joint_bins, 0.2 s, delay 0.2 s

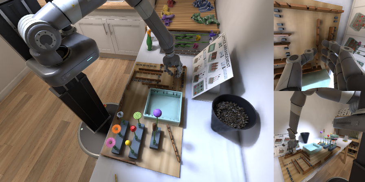R joints -80 74 -28 85 44 23 -1, 419 535 71, 24 10 -96, 89 38 26, 12, tips 0 -19 176, 30 16 178, 0 16 178, -30 16 178. Torso joints 927. Base. Camera 682 -148 835, -42 42 -80, 79 60 -10

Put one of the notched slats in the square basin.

129 131 130 126 129 125 128 20 128 128 128 128 128 128 128 128 128 128 128 128 128 128 128 128
